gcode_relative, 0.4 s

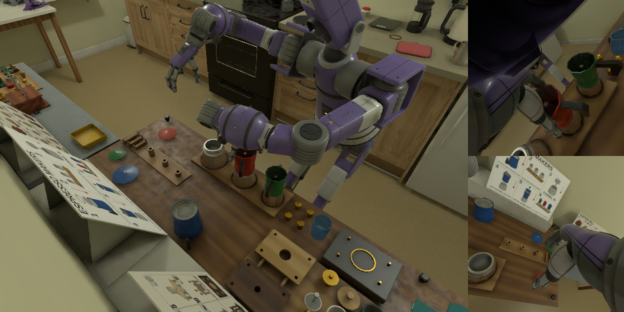R 460 -340 303, 0 0 -100, 100 0 0, 83, tips 15 -3 125, 24 96 125, 6 96 125, -10 40 66. L 412 -37 154, -4 -1 -100, 97 -22 -4, 96, tips 16 10 124, 24 -102 125, 6 -102 126, -10 -42 59. Base. Camera 865 512 832, -42 -58 -70, -81 59 0

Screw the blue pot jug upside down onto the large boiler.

T1 G91 G1 X0.0 Y0.0 Z0.0 A0.0 B0.0 C0.0 S83.6
T2 G91 G1 X0.6 Y-0.2 Z19.1
T2 M100 (thumb) -1.0 -3.6 1.3
T2 M100 (index) -0.9 -1.0 0.1
T2 M100 (ring) 0.0 1.2 4.6
